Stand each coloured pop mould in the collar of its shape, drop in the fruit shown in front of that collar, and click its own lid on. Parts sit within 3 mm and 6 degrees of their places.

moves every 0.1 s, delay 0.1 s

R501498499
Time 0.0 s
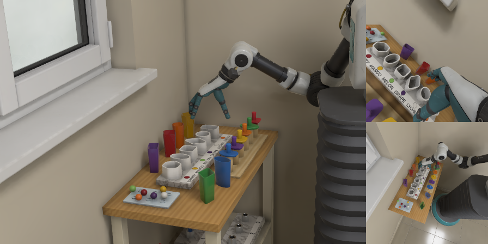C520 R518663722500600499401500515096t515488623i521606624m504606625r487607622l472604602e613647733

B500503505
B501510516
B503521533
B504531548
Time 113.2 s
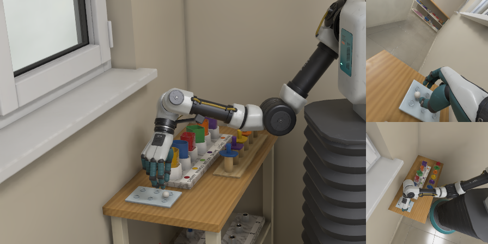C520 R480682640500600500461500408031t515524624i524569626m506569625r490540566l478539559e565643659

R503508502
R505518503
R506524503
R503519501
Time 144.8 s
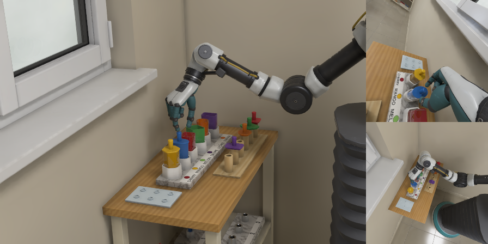C520 R497657687499600500424499435017t515525625i515569626m507544570r490541562l479539556e583633678

R552492511500502499500r500500502
R553496511500502499500m499500502
R553502511500502499500l500500501
R551507511r500499501
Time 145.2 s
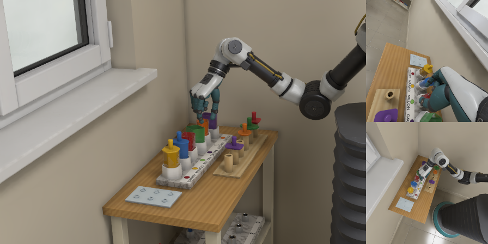C520 R517654692499600501422500437017t515525625i515570626m506543573r490541565l479539559e599641688

R546515509499502499500
R538521507
R525523504
R512520502
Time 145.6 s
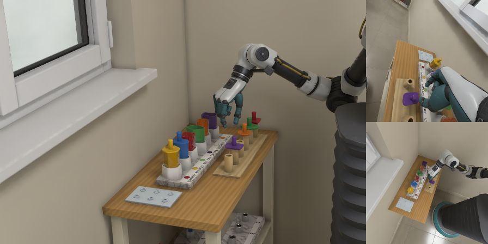C520 R534661696500600500421500439017t515525625i515570626m506543574r490540566l479539559e622643702

R503512500
hold
hold
hold
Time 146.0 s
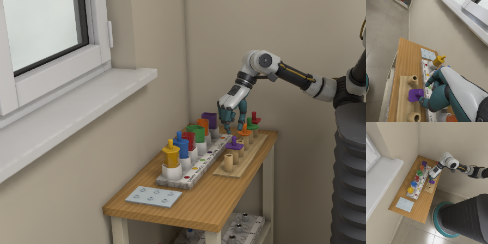C520 R536665696500600500421500439017t515525625i515570626m506543574r490540566l479539559e628643703

hold
R500510499
R499521500
R500526499
R500522499
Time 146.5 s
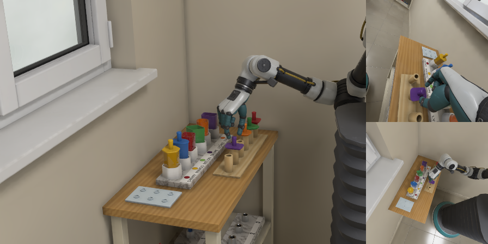C520 R536671697500600500421500439017t515525625i515570626m506543574r490540566l479539559e628645701

R500514499
hold
hold
hold
Rt500506500i500493500
